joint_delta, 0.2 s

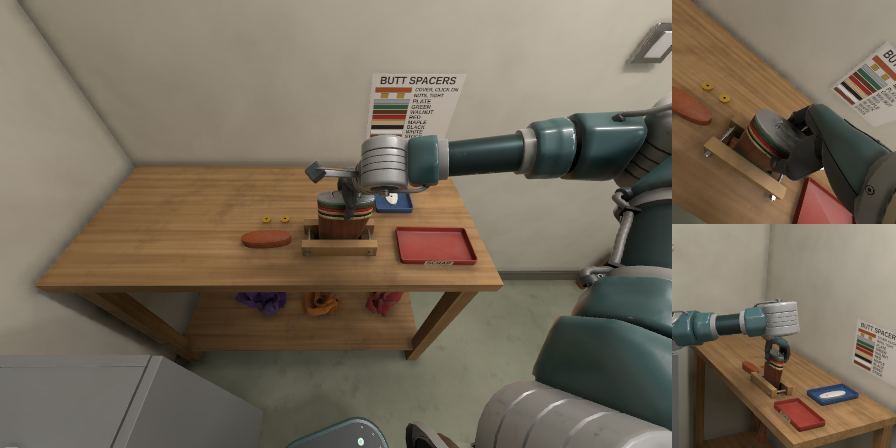R joints 117 59 -123 123 -123 60 -94, 530 -170 950, 4 9 -100, 99 -16 2, 37, tips 16 21 124, 21 74 125, 3 71 125, -13 68 121, -27 69 110. Torso joints 646. Base. Head -18 48. Camera 136 -19 1366, 63 -21 -75, -30 -95 1

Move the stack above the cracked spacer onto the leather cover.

R507501504501510505494485t500518496i500490498m500493498r500498500l500501500 B500500500 E500500
